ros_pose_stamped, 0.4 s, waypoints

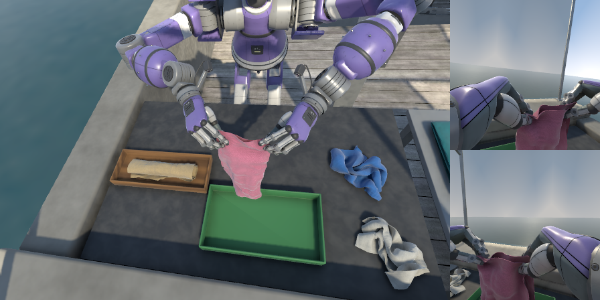R 629 -52 1135, 32 64 -70, 91 0 42, 0, tips 14 40 125, 20 51 126, 4 50 125, -12 47 122. L 629 57 1134, 29 -74 -61, -91 -1 -42, 0, tips 14 -39 125, 23 -50 126, 5 -50 126, -13 -47 121. Base. Camera 964 52 1647, -51 -16 -85, -13 99 -11
right_pose: {position: {x: 0.6291, y: -0.0522, z: 1.1346}, orientation: {x: -0.595, y: -0.702, z: -0.379, w: 0.092}}
right_gripper: {position: 0.0000}
right_thumb: {thumb_x: 0.0142, thumb_y: 0.0400, thumb_z: 0.1250}
right_index: {index_x: 0.0204, index_y: 0.0515, index_z: 0.1259}
right_middle: {middle_x: 0.0045, middle_y: 0.0504, middle_z: 0.1254}
right_ring: {ring_x: -0.0122, ring_y: 0.0469, ring_z: 0.1218}
left_pose: {position: {x: 0.6291, y: 0.0570, z: 1.1344}, orientation: {x: 0.571, y: -0.691, z: 0.420, w: 0.139}}
left_gripper: {position: 0.0000}
left_thumb: {thumb_x: 0.0138, thumb_y: -0.0387, thumb_z: 0.1249}
left_index: {index_x: 0.0229, index_y: -0.0500, index_z: 0.1256}
left_middle: {middle_x: 0.0046, middle_y: -0.0499, middle_z: 0.1258}
left_ring: {ring_x: -0.0128, ring_y: -0.0468, ring_z: 0.1213}
base: {forward: 0.0000, left: 0.0000, turn_left: 0.000}

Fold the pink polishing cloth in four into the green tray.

right_pose: {position: {x: 0.6284, y: -0.0518, z: 1.1345}, orientation: {x: -0.595, y: -0.702, z: -0.380, w: 0.091}}
right_thumb: {thumb_x: 0.0181, thumb_y: 0.0692, thumb_z: 0.1119}
right_index: {index_x: 0.0194, index_y: 0.0334, index_z: 0.1178}
right_middle: {middle_x: 0.0049, middle_y: 0.0424, middle_z: 0.1212}
right_ring: {ring_x: -0.0122, ring_y: 0.0476, ring_z: 0.1218}
left_pose: {position: {x: 0.6284, y: 0.0577, z: 1.1343}, orientation: {x: 0.571, y: -0.691, z: 0.420, w: 0.139}}
left_thumb: {thumb_x: 0.0185, thumb_y: -0.0679, thumb_z: 0.1118}
left_index: {index_x: 0.0186, index_y: -0.0323, index_z: 0.1176}
left_middle: {middle_x: 0.0051, middle_y: -0.0419, middle_z: 0.1211}
left_ring: {ring_x: -0.0127, ring_y: -0.0474, ring_z: 0.1211}
base: {forward: 0.0169, left: -0.0093, turn_left: -0.006}
